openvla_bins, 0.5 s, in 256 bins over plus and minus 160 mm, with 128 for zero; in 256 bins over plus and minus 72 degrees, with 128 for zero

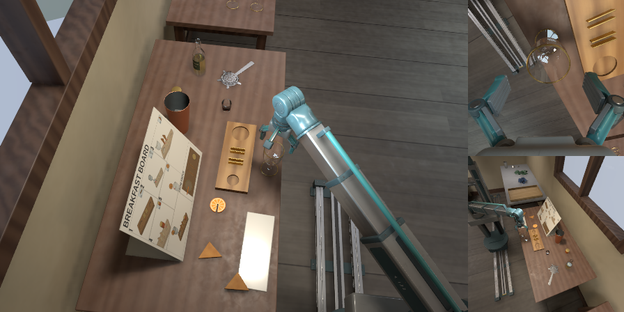R 145 -40 1242, -5 51 86, -87 -44 21, 96. Base. Camera 2046, 4 -51 -86

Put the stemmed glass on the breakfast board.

125 138 148 128 128 128 244 128 128 128
